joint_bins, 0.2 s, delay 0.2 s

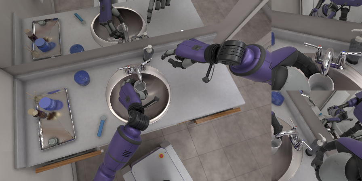R joints 63 58 -47 117 58 -82 32, 760 -402 160, 2 -7 -100, 97 26 0, 0, tips 57 137 165, 50 193 212, 10 71 112, -17 65 102, -38 65 95. L joints 43 5 -55 98 2 -74 94, 806 -156 -1, 22 -60 -77, -94 -34 0, 73, tips 26 -31 218, 41 -130 220, 11 -131 219, -18 -75 98, -39 -73 89. Torso joints 399. Camera 523 83 963, 27 -20 -94, -50 -86 4

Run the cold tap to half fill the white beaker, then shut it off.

129 121 125 124 123 127 129 0 128 128 128 128 128 128 128 128 128 128 128 128 128 128 128 128 128 128 128 128 128 128 89 128 128 128 128 128 128 128 128 128 128 128 128 128 128 128 128
